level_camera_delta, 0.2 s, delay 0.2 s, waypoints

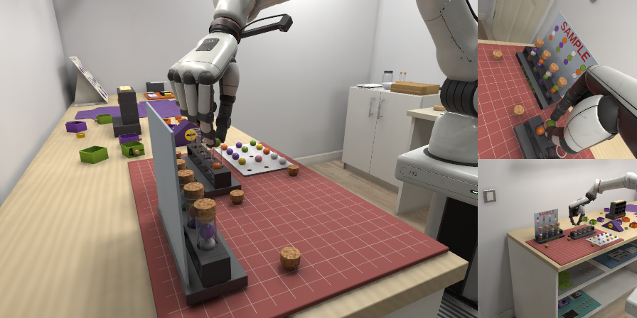R -50 154 550, -1 100 -2, -49 -2 -87, 4, tips 21 48 177, 23 81 178, 9 64 89, -15 61 80, -31 60 72. Camera 277, -1 35 94, 100 2 0

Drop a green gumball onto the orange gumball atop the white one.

R499501499500499500503t500497500i500501500m500500500r500500500l501499501
